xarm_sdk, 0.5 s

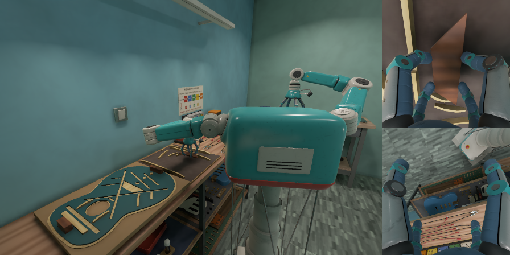R 372 -195 346, 0 0 -100, 0 100 0, 126, tips 0 -73 123, 72 0 123, 0 72 123, -72 0 123. L 316 431 55, 0 0 -100, -93 -36 0, 59, tips 0 37 123, 35 0 123, 0 -35 123, -36 0 123. Base. Camera -768 257 556, 95 14 -28, 14 -99 -2
right.set_servo_cartesian([371.6, -195.4, 345.5, 179.9, -0.2, 180.0])
right.set_gripper_position(850)
right.move_thumb(0.0, -72.6, 123.2)
right.move_index(72.4, 0.0, 123.3)
right.move_middle(0.0, 72.4, 123.3)
right.move_ring(-72.4, 0.0, 123.3)
left.set_servo_cartesian([315.9, 430.5, 55.0, -179.9, -0.2, -69.0])
left.set_gripper_position(395)
left.move_thumb(0.0, 36.7, 122.9)
left.move_index(35.1, 0.0, 123.0)
left.move_middle(0.0, -35.3, 122.8)
left.move_ring(-36.0, 0.0, 123.1)
base.move(0.0, 0.0, 0.0)

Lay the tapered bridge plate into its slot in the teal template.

right.set_servo_cartesian([371.4, -195.3, 345.5, 179.9, -0.2, 180.0])
left.set_servo_cartesian([253.7, 477.8, 84.5, -180.4, -0.1, -36.8])
left.set_gripper_position(295)
left.move_thumb(0.0, 32.5, 122.1)
left.move_index(29.5, 0.0, 122.1)
left.move_middle(0.0, -29.8, 121.7)
left.move_ring(-30.1, 0.0, 122.0)
base.move(0.2, 0.0, 0.0)
